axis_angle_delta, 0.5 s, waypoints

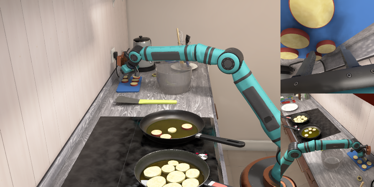R 724 -771 28, 23 -54 -81, 92 39 0, 60. Camera 1311 1169 717, -31 -88 -37, -93 35 -5

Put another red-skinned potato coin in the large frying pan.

position: 0.0 0.0 -0.6; gripper: 5.7
